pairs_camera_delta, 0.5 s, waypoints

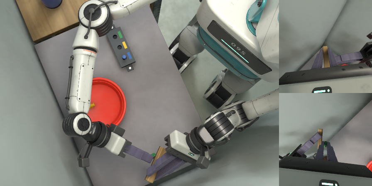R 21 194 1064, 72 43 55, -53 -18 83, 13. L 45 238 1043, -63 59 51, -78 -45 -44, 21. Base. Camera 1268, 0 -8 -100

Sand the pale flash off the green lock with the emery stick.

R: position x=-10 y=-1 z=+16 rotation rx=+0.0 ry=-0.6 rz=+0.6 grip=-13 | L: position x=+0 y=+1 z=-1 rotation rx=-0.1 ry=-0.1 rz=-0.1 grip=-21 | base forward=+0 left=+0 turn_left=+0.0
